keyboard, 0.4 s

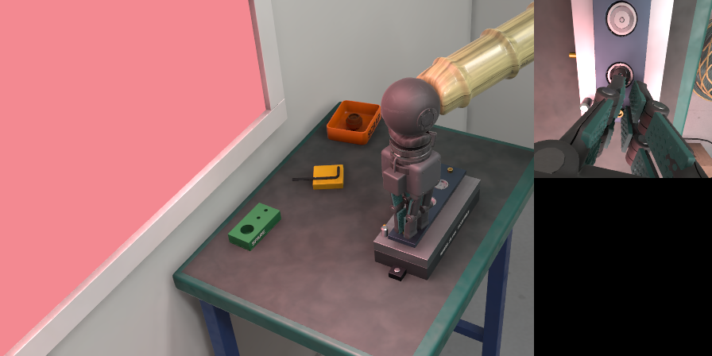R 130 856 914, 0 100 0, 66 0 -76, 8. Camera 1746, -8 62 78, 99 13 0

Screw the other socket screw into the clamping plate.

> d3 s11 e45 x8
